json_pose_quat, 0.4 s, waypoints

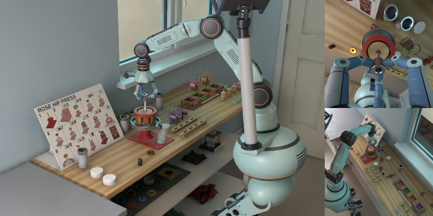R 478 208 219, -3 -2 -100, -4 -100 2, 22, tips 0 -20 132, 16 9 132, -17 9 132. Base. Camera -819 1816 1041, 55 -74 -39, -80 -60 1
{"arm": {"position": [0.478, 0.208, 0.219], "rotation": [0.008, 1.000, -0.021, -0.013], "gripper": 0.022, "thumb": [0.000, -0.020, 0.132], "index": [0.016, 0.009, 0.132], "middle": [-0.017, 0.009, 0.132]}, "base": [0.000, 0.000, 0.000]}

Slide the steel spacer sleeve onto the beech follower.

{"arm": {"position": [0.478, 0.208, 0.194], "gripper": 0.008, "thumb": [0.000, -0.016, 0.129], "index": [0.008, 0.004, 0.127], "middle": [-0.010, 0.004, 0.127]}}
